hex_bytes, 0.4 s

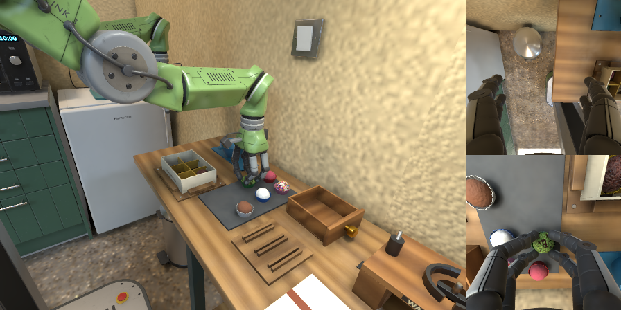R 55 351 568, 0 100 0, -56 0 83, 14, tips 19 -14 146, 18 16 146, -18 16 146, -18 -17 147. L -249 230 870, 1 100 0, 56 -1 -83, 126, tips 18 74 147, 18 -74 147, -18 -74 147, -18 74 147. Base. Camera 388, 1 45 89, 100 -3 0

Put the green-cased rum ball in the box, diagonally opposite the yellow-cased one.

8738A15F27E380A800FFF800800800800800800800800800800800800800800800800800800000800800800800800800800800800800800800800800800
